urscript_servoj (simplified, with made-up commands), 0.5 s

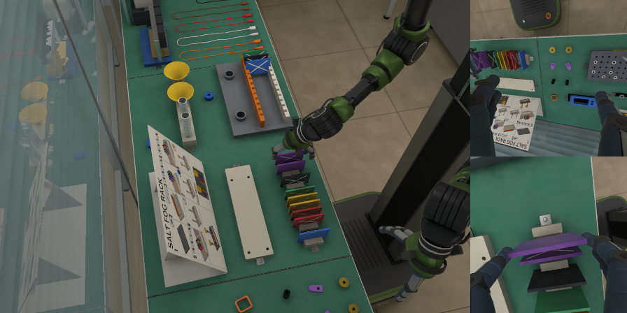R joints -24 -17 94 -38 -52 -131, 379 -173 84, -2 -18 -98, -98 20 -2, 102, tips 0 -58 145, 12 52 148, -12 69 147. L joints 24 -8 139 -16 -107 -132, 367 339 371, 10 -26 -96, 24 94 -23, 126, tips 0 75 145, 12 -74 147, -12 -74 147. Torso joints 842. Base. Camera 807 560 1299, -17 -54 -83, -95 30 0
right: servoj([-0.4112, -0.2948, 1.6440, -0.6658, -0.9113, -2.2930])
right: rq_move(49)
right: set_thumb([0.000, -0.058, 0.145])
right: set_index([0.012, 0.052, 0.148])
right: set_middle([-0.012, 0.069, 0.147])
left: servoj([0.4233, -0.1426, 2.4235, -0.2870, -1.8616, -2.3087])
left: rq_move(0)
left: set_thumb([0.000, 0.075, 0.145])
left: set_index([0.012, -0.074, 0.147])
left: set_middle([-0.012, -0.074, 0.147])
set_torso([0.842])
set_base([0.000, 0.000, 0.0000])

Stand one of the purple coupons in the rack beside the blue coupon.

right: servoj([-0.2664, -0.4418, 1.8924, -0.9049, -0.8164, -2.2570])
right: rq_move(79)
right: set_thumb([0.000, -0.042, 0.146])
right: set_index([0.012, 0.029, 0.147])
set_base([0.000, 0.000, -0.0001])
